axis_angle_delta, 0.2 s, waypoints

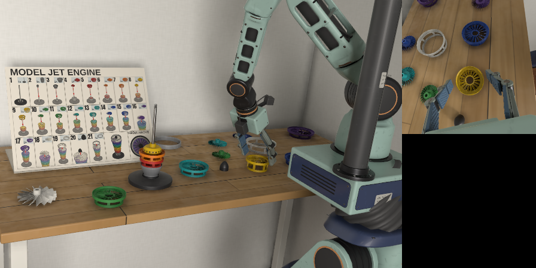R 385 47 809, 18 -47 -87, -94 -34 -1, 94. Base. Camera -768 911 1300, 83 -47 -30, -46 -88 10

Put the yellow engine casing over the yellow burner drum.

position: 0.0 0.0 -0.5; rotation: 1.00 0.06 0.00 0.1
base: 0.0 0.0 0.0
